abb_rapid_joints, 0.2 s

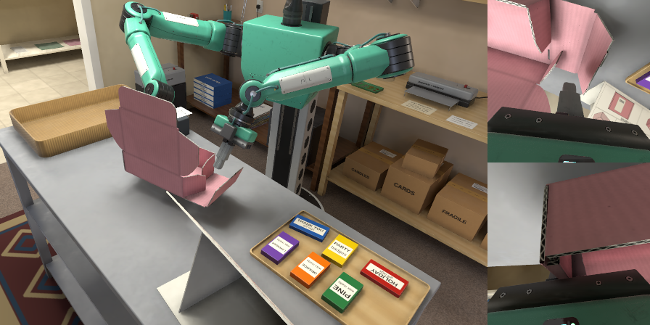R joints 109 34 -123 97 -112 53 -104, 717 -192 904, 55 -2 -84, 3 100 -1, 9. L joints 115 28 -120 92 92 -50 65, 714 101 986, 46 -18 -87, 5 98 -18, 0. Torso joints 561. Base. Camera 1412 531 1528, -75 -38 -55, -49 87 6
T_ROB_R: MoveAbsJ [108.6,33.8,-123.0,97.1,-111.8,53.4,-104.2], vmax, fine, tool0;
T_ROB_R: g_MoveTo 8.8;
T_ROB_L: MoveAbsJ [115.0,27.9,-119.5,92.3,91.5,-50.0,65.1], vmax, fine, tool0;
T_ROB_L: g_MoveTo 0.0;
Set_torso [560.8];
Set_base [0.0,0.0,0.0];

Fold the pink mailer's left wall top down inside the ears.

T_ROB_R: MoveAbsJ [108.6,33.8,-122.9,97.1,-111.8,53.3,-104.2], vmax, fine, tool0;
T_ROB_R: g_MoveTo 0.0;
T_ROB_L: MoveAbsJ [113.1,22.9,-122.3,90.2,84.2,-49.9,71.8], vmax, fine, tool0;
T_ROB_L: g_MoveTo 0.4;
